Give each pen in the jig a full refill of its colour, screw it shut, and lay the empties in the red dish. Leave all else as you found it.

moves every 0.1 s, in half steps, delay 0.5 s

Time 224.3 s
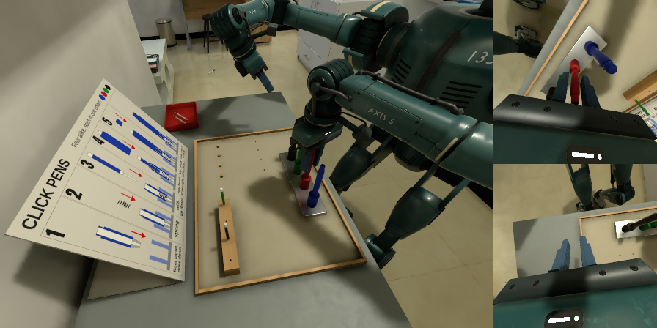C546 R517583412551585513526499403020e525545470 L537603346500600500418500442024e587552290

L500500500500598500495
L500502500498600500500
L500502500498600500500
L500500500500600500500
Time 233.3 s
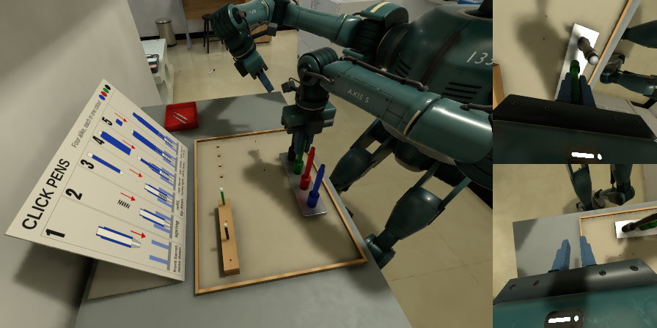C546 R517583412551585513526499403020e525545470 L535602360500600500599500516018e581550301

L500500500500604500500
L500500500500602500500
L500500502498602500500e498498504
L500500500498604500500
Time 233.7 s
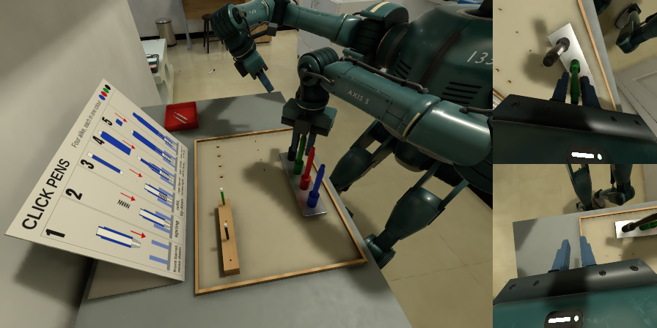C546 R517583412551585513526499403020e525545470 L535602359500600500582500442024e581551301

L500500500500602500500
L500500500500602500500
L500500500498602500500e500502500
L500500500498604500500
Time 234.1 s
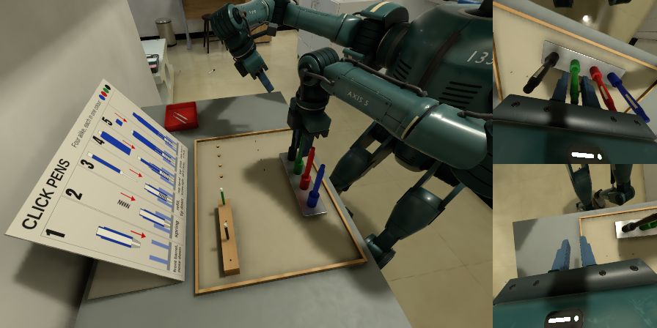C546 R517583412551585513526499403020e525545470 L535602359500600501517501402024e581553301

L500500500500604500500
L500500500500602500500e500498500
L500500500498602500500
L500500500498604500500
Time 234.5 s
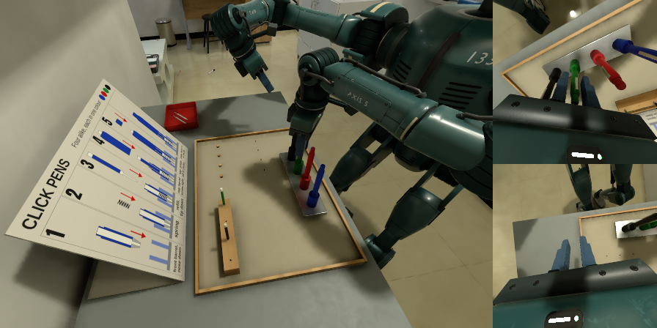C546 R517583412551585513526499403020e525545470 L535602360500600500443500418024e581553301

L500500500500604500500
L500500500500602500500
L500500500498602500500e502498498
L500500500498604500500
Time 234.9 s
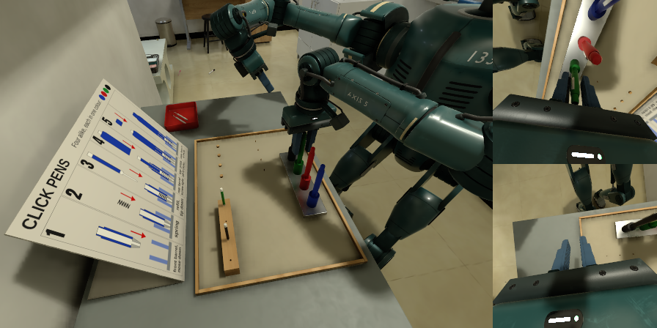C546 R517583412551585513526499403020e525545470 L535602360500600500402500481024e581553301

L500500500500604500500
L500500500500604500500
L500500500500602500500e500498500
L500500500498602500500
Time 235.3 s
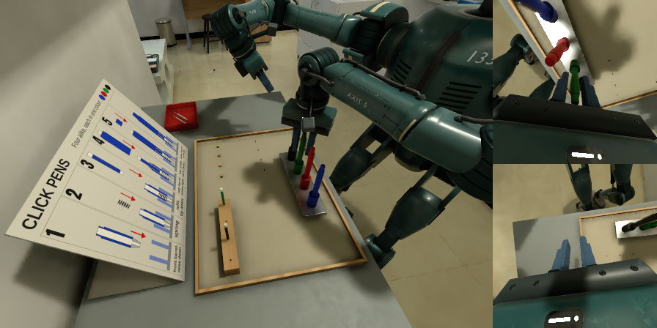C546 R517583412551585513526499403020e525545470 L535602360500600500417500556024e581554301

L498500500498602500500
L500500500500604500500
L500500500500596500500
L500500500500560500500
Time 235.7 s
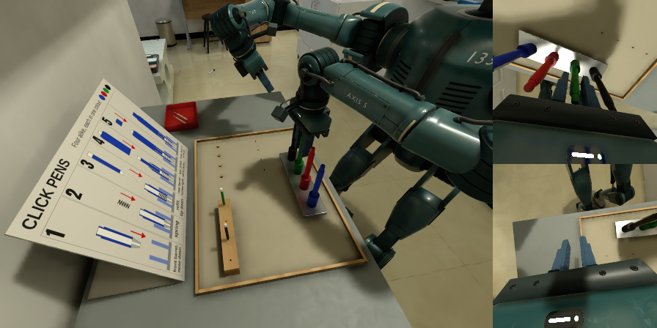C546 R517583412551585513526499403020e525545470 L535602359500600500480500598024e581555301

hold
hold
L500500500500500500500
hold
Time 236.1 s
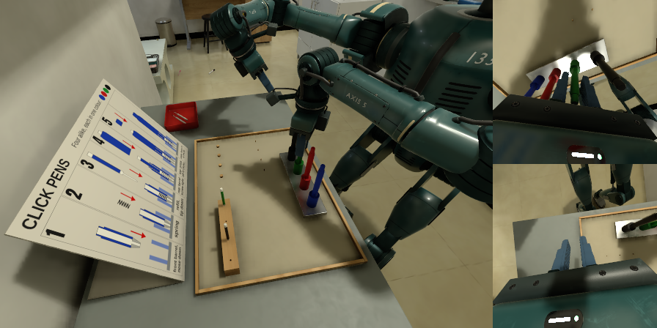C546 R517583412551585513526499403020e525545470 L535602359500600500554500584024e581555301

hold
L500500500500494500484e500494500
L500500500500482500500e500494500
L500500500500446500500
L500500500500410500500
L500500500500394500500e502496498
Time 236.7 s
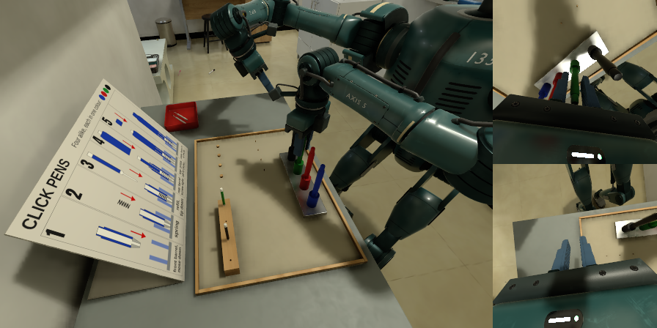C546 R517583412551585513526499403020e525545470 L535602360500600500568500573024e581556301

L500500500500392500495
L500500500500392500500
L500500500502390500500e500494500
L500500500502390500500
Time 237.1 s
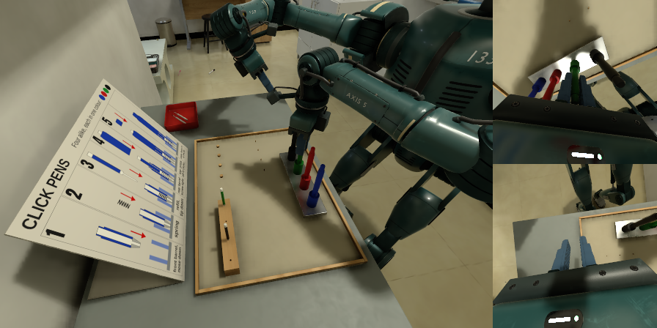C546 R517583412551585513526499403020e525545470 L535602360500600500544500590013e581555301

L500500500500390500500
L500500500500392500500
L500500500500390500500
L500500500500390500500e502494498
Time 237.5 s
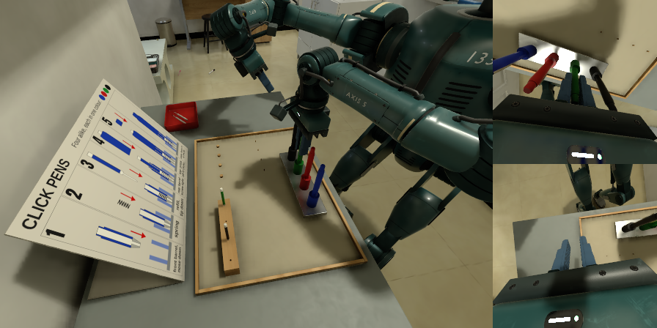C546 R517583412551585513526499403020e525545470 L535602360500600500465500594013e581555301

L500500502500390500500
L500500500500392502500
L500500500502390502500
L498500500502390500500e500494500
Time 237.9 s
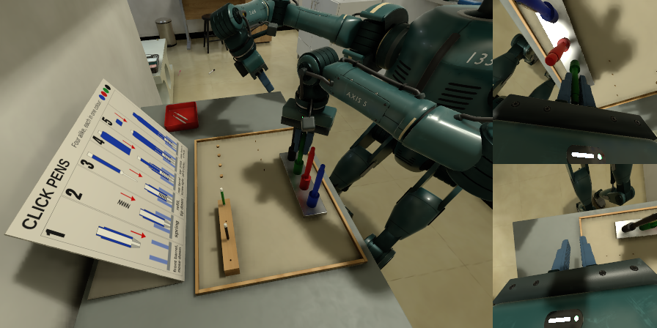C546 R517583412551585513526499403020e525545470 L535602359500600500404500528013e581554301

L498500500500392500500
L498500502500390502500
L500500500500390502500
L498500500502390502500e500494500
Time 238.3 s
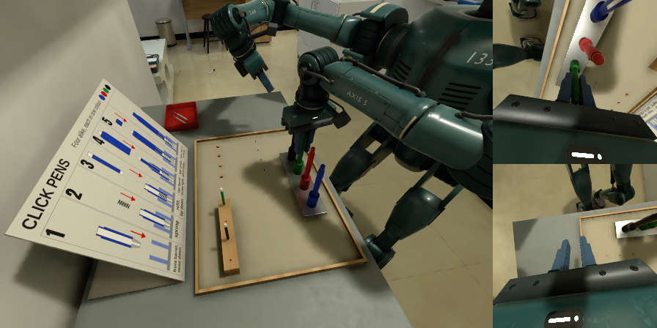C546 R517583412551585513526499403020e525545470 L535602359500600500410500457013e581553301

L498500500502392502500
L498500500500390502500
L498500500500390502500e502492498
L498500500500390502500
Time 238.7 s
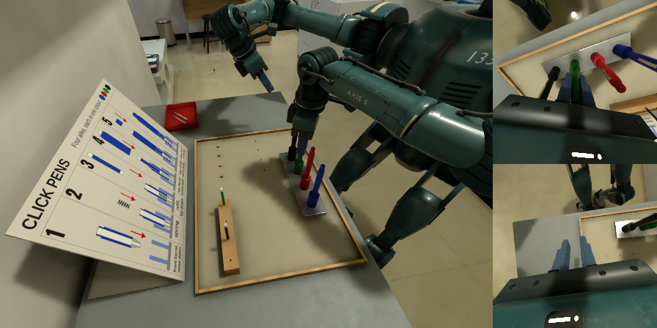C546 R517583412551585513526499403020e525545470 L535602360500600500471500404013e581552301

L498500500500390502500
L498500500500392502500
L500500500500392502500e502492498
L500500500500390502500
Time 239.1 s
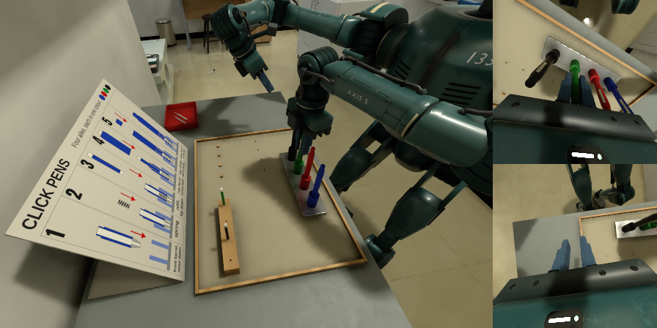C546 R517582412551585513526499403020e525545470 L535602360500600500559500419013e581551301

L500500500502396500500
L500500498502434500500e500494500
hold
L500500500
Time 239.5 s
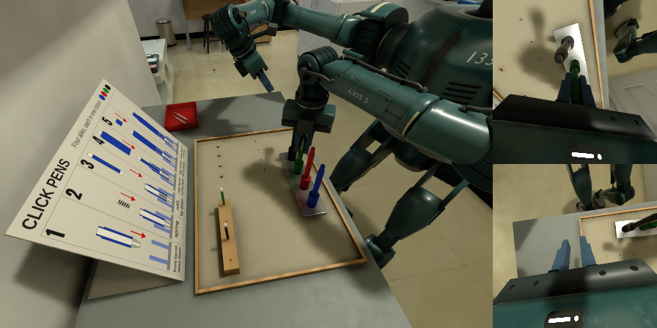C546 R517583412551585513526499403020e525545470 L535602360500600500598500478013e581551301

hold
L500500500498508500514
L500500500498546500511
L500500500500588500500
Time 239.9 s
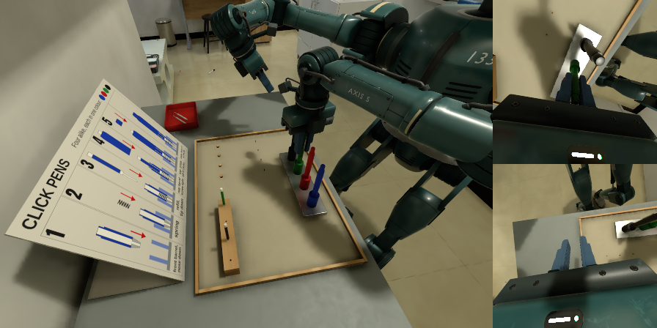C546 R517583412551585513526499403020e525545470 L535602360500600501593500537013e582549301

L500502500500606500500
L500502500500610500500e498502502
L500500500500610500500
L500498500498612500500
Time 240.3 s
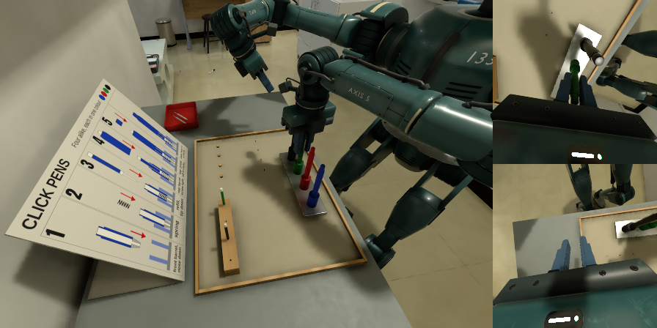C546 R517583412551585513526499403020e525545470 L535602359500600500595500531021e582549301

L500500500498612500500
L500500500500610500500
L500500500500610500500e500498500
L500500500498610500500
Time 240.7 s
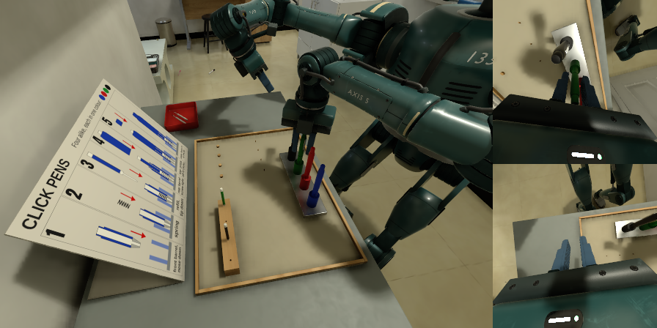C546 R517583412551585513526499403020e525545470 L535602360500600500589500454024e581551301

L500500500498610500500
L500500500500610498500
L500500500500610498500
L500500500500612500500e500498500
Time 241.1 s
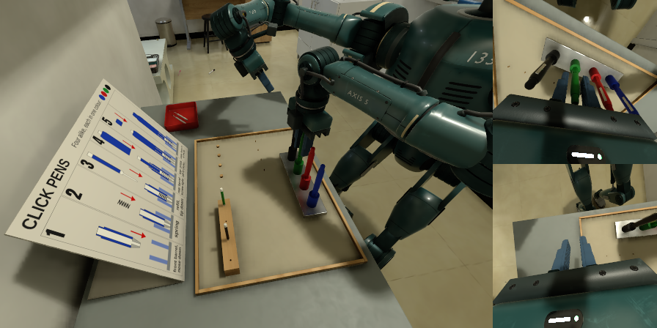C546 R517583412551585513526499403020e525545470 L535602360500600500525501403024e581552301

L500500500498610500500
L500500500498610500500
L500500500500610500500
L500500500500610500500
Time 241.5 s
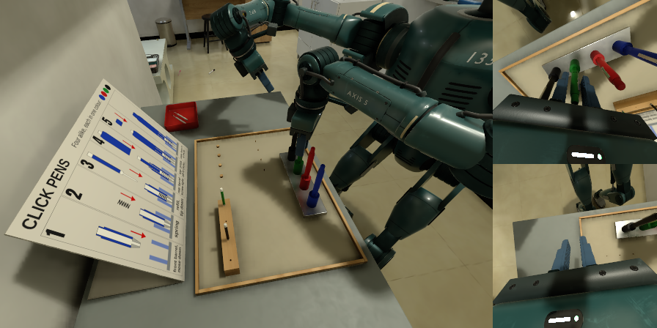C546 R517583412551585513526499403020e525545470 L535602359500600500446501416024e581553301

L500500500500610500500e500496500
L500500500500610500500
L500500500500612500500
L500500500500610500500
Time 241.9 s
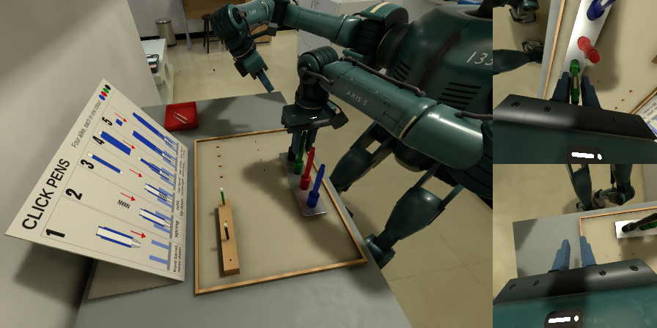C546 R517583412551585513526499403020e525545470 L535602360500600500401500484024e581553301

L500500500500610500500
L500500500500610500500e500498500
L500500500498610500500
L500500500498610502500
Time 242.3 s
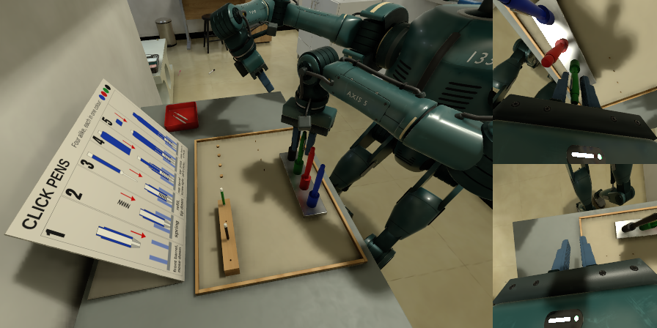C546 R517583412551585513526499403020e525545470 L535602359500600500422500562024e581553301

L500500500500610500500
L500500500500602500500
L500500500500564500500e500496500
L500500500500522500500
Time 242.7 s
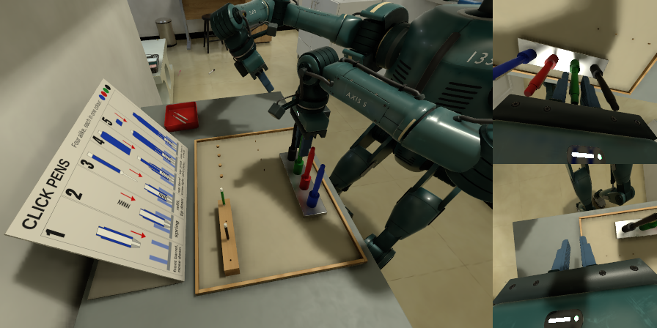C546 R517583412551585513526499403020e525545470 L535602359500600500494500600024e581554301

hold
hold
L500500500500494500484
L500500500500482500500
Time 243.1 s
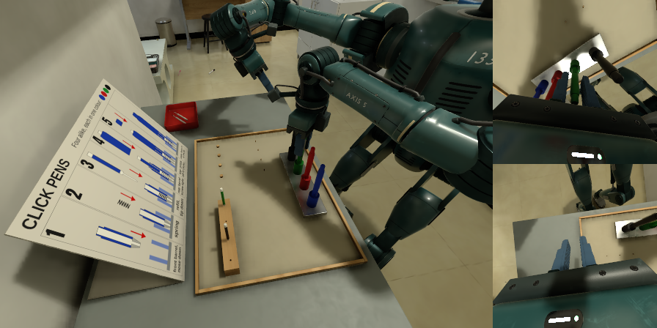C546 R517583412551585513526499403020e525545470 L535602360500600500565500576024e581555301

L500500500500446500500
L500500500500410500500
L500500500500394500500e502496498
L500500500500390500495
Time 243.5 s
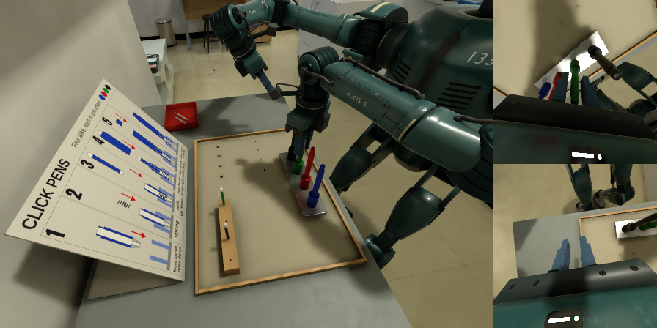C546 R517583412551585513526499403020e525545470 L535602360500600500567500574024e581554301

L500500500500390500504
L500500500502390500500
L500500500502392500500e500494500
L500500500500390500500
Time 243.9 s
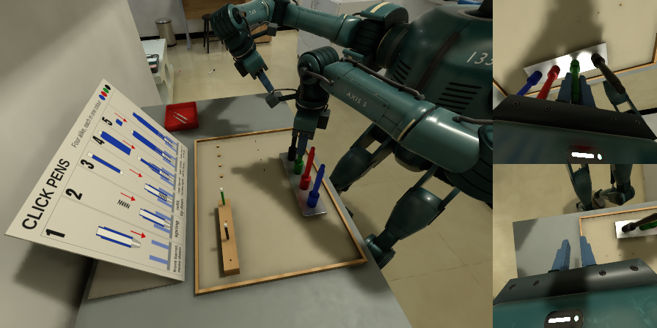C546 R517583412551585513526499403020e525545470 L535602360500600500525500597013e581555301

L500500500500390500500
L500500500500392500500
L500500500500392500500e500494500
L500500500500390500500
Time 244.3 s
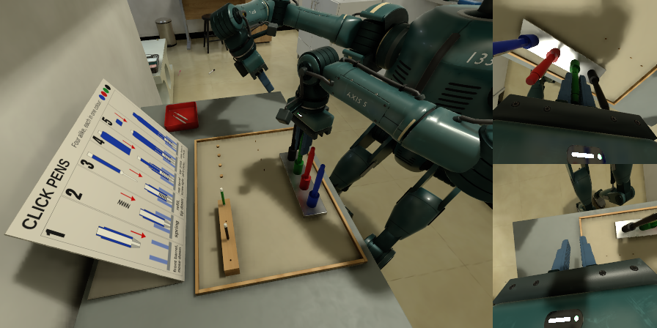C546 R517583412551585513526499403020e525545470 L535602359500600500446500584013e581555301

L500500500500390502500
L500500500500390502500
L498500500502390500500e500494500
L498500500502392500500
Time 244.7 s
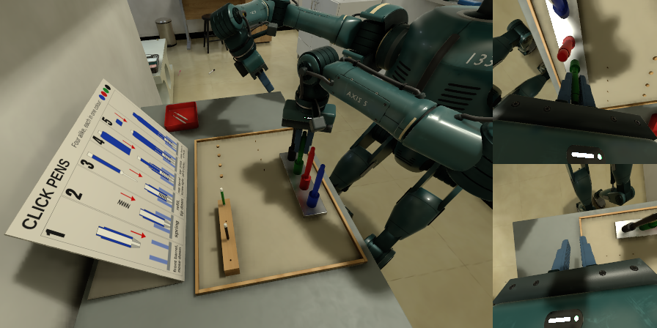C546 R517583412551585513526499403020e525545470 L535602359500600500401500517013e581554301

L500500500500390502500
L500500500500390502500
L498500500500390500500e500490502
L498500500500390500500
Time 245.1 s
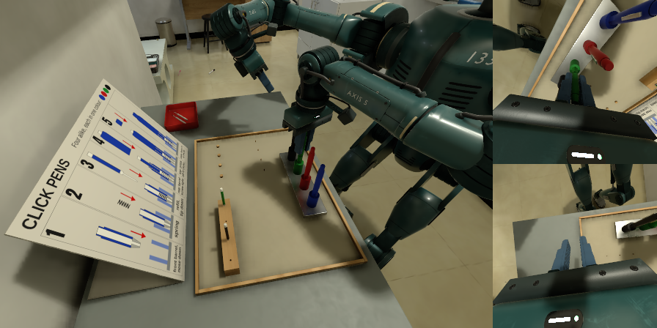C546 R517583412551585513526499403020e525545470 L535602359500600500421500439013e581553301

L500500500500390502500
L500500500500390502500
L498500500502392502500e500494500
L498500500500390500500
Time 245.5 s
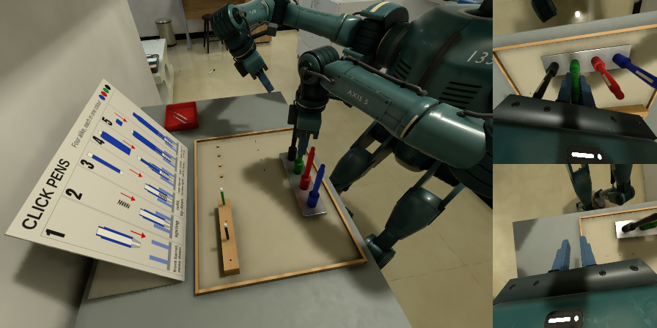C546 R517583412551585513526499403020e525545470 L535602359500600500491500400013e581553301

L500500500500390500500
L500500500500390502500e502492498
L500500500500390502500
L500500500500398500500
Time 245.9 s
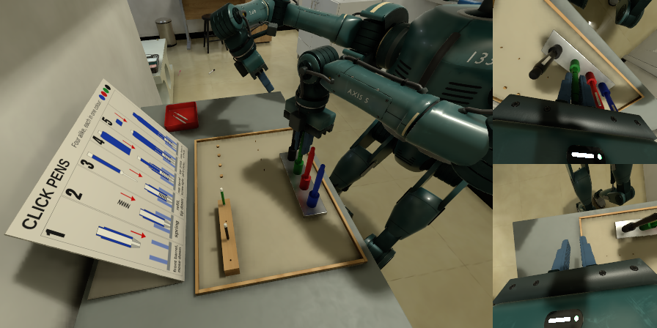C546 R517583412551585513526499403020e525545470 L535602360500600500574500433013e581551301

L500500500500438500500
L500500500500478500500
hold
hold
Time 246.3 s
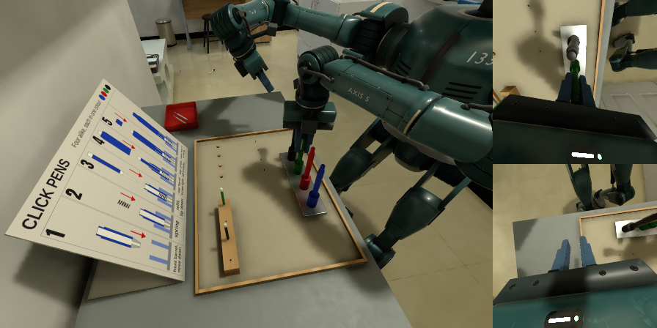C546 R517583412551585513526499403020e525545470 L535602360500600500600500500013e581550301

L500500500500546500515
L500500500500590500511e500500500
L500500500500606500500
L500500500500608500500
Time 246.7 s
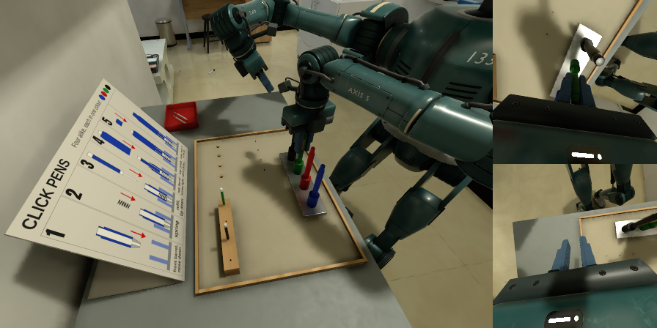C546 R517583412551585513526499403020e525545470 L535602360500600500593500537013e581549301

L500500500500608500500
L500500500500608500500e500502500
L500500500498608500500
L500500500498608500500
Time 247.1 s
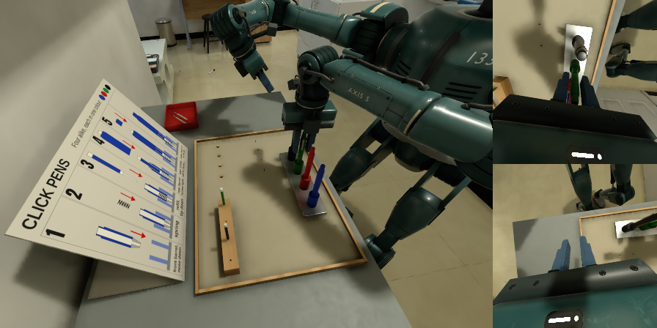C546 R517583412551585513526499403020e525545470 L535602360500600500599500485024e581550301

L500500500500608500500
L500500500500608500500e500500500
L500500500500608500500
L500500500500608500500
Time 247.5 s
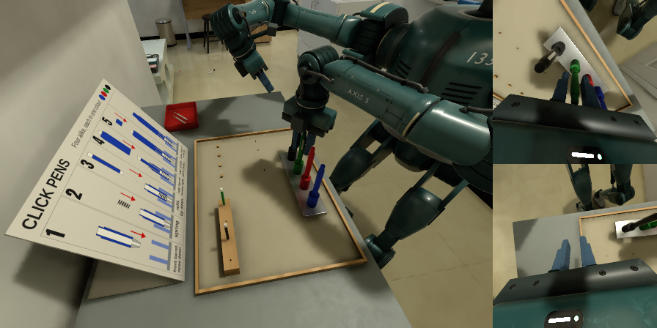C546 R517583412551585513526499403020e525545470 L535602360500600500565500424024e581551301

L500500500500606500500
L500502500498602500500e500500500
L500502500498564500500
L500500500
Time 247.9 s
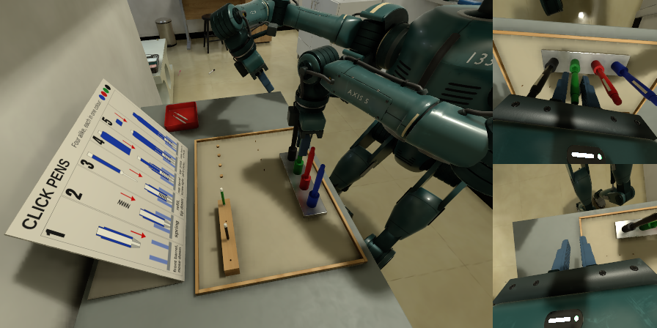C546 R517583412551585513526499403020e525545470 L535602360500600500489500401024e581552301

L500500500500502500500
hold
L500500500500498500485
L500500500500494500500
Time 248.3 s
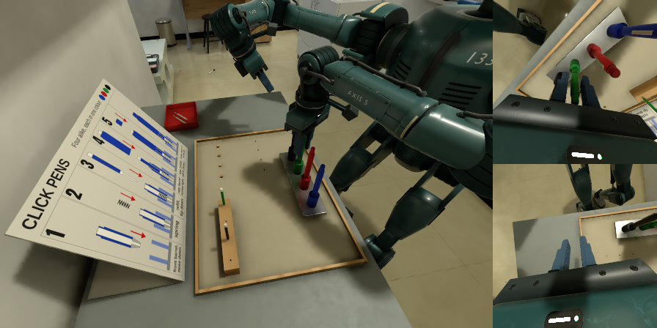C546 R517582412551585513526499403020e525545470 L535602360500600500424500435024e581553301

L500500500500484500500
L500500500500448500500
L500500500500414500500
L500500500500398500494e502494498
L500500500502394500500
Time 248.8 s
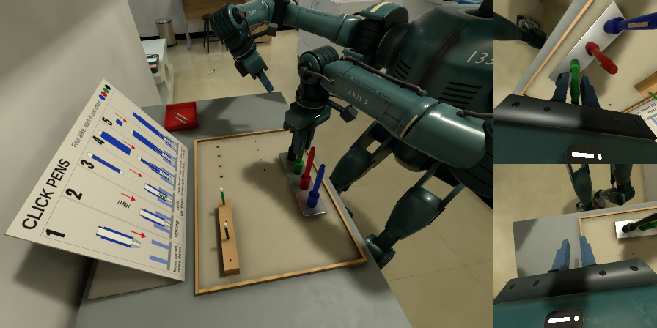C546 R517583412551585513526499403020e525545470 L535602360500600500422500437019e581553301

L500500500502394500500
L500500500500394500500
L500500500500392500500e500488502
L500500500500394500500
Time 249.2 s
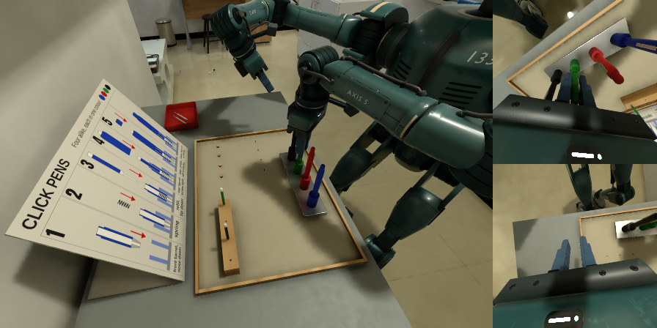C546 R517583412551585513526499403020e525545470 L535602360500600500450500413014e581553301

L500500500502394500500
L500500500500396502500
L500500500500394502500
L500500500500394500500e500490502
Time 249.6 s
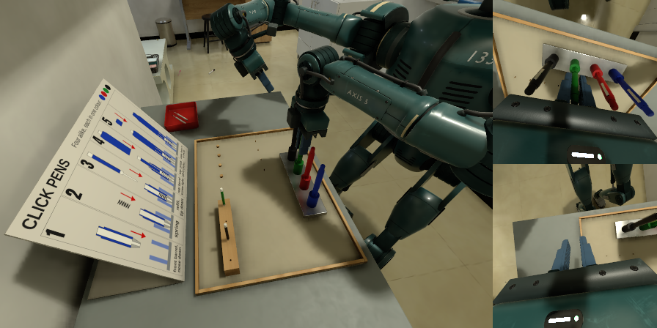C546 R517583412551585513526499403020e525545470 L535602359500600500528500404014e581552301

L500500500502394500500
L500496502502402500500
L500486500500438500500
L500476500
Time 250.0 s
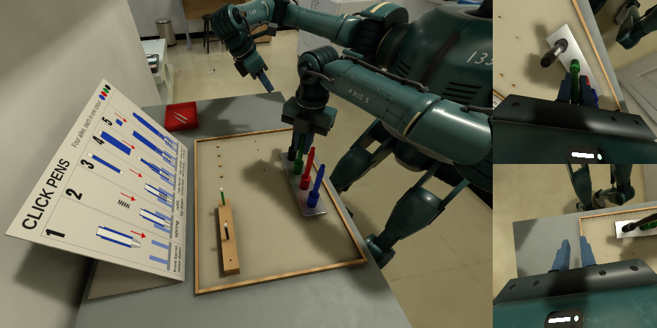C546 R517583412551585513526499403020e525545470 L535602359500600500592500461014e581551301

L500478500
L500488500
L500496500
L500498500
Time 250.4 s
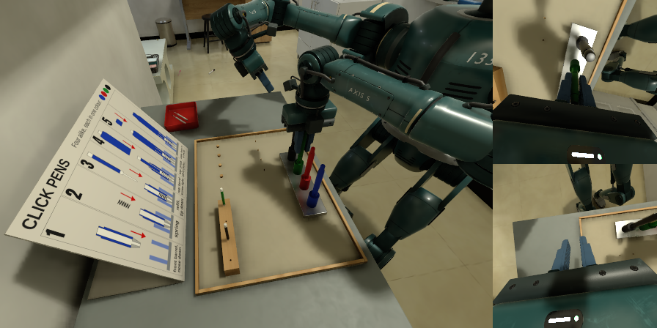C546 R517583412551585513526499403020e525545470 L535601360500600501596500528014e582549301

hold
hold
L500470500
R502500494 L502442498
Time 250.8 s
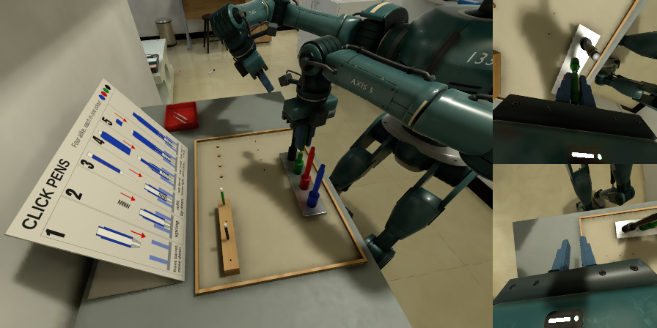C546 R517583412551585513526499403020e525545470 L535597359500600500593500537014e582547301

R507502468 L508428480500504500500
R511504438 L513430456500510500500e527450471
R516504412 L521454430500514500500e543454447
R520504398 L526482411500518500500e549480433
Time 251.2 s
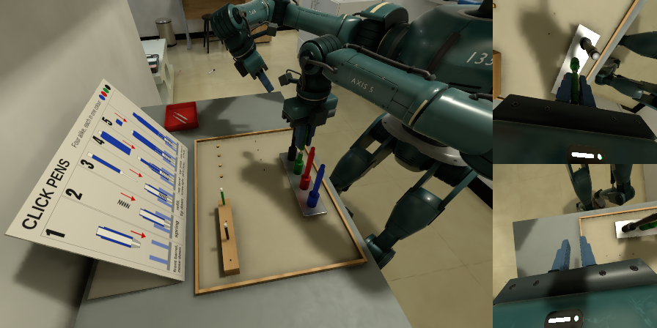C546 R517583412551585513526499403020e525545470 L535596359500600500593500537014e582547301

R520504394 L528496405500520498500
R518506394 L528498405500520498500
R520506394e486486406 L528498403500520500500
R520506394 L528500403500520500500
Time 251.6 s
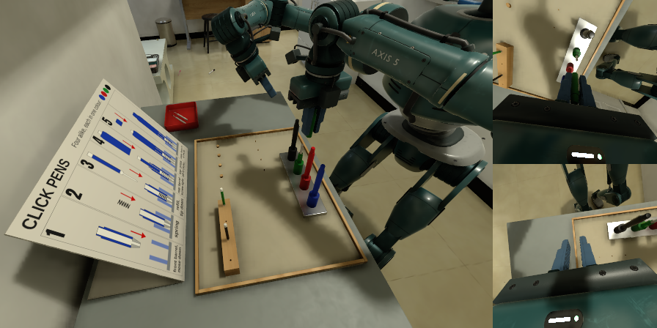C546 R519583403551585514526500403020e522544465 L537582353500600500595500532014e585539299

R522508400 L530500403498522500500
R522516414 L528498407498520498500
R519518448 L522498424500516498500
R514520482 L517500444500512500500
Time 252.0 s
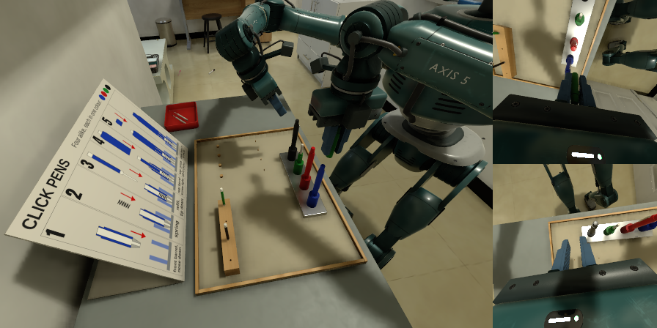C546 R523584380551585514526500404020e517542446 L543580333500600501598500518014e596538284

R508514500 L509500470498508500500
hold
hold
R500500500
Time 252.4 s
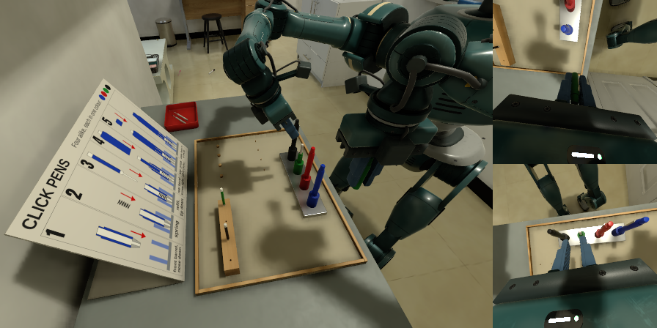C546 R528587360552585514526500404020e516541426 L549580312500600501600500503014e609541272

hold
L500500500
R502504502
R514522504
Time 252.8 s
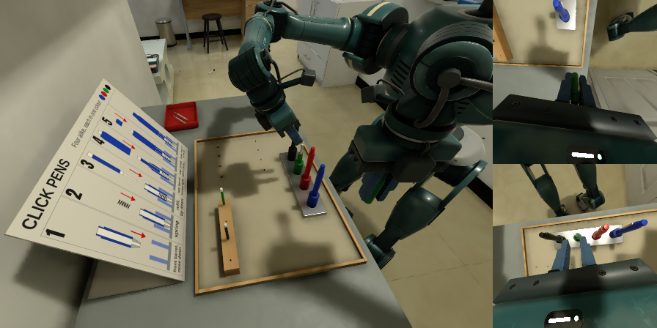C546 R530589359551585513526499403020e516543425 L551580307500600500600500498014e613542269

R524542505
R528546505e496514506
R524540505e498508506
R514524504 Le504494500
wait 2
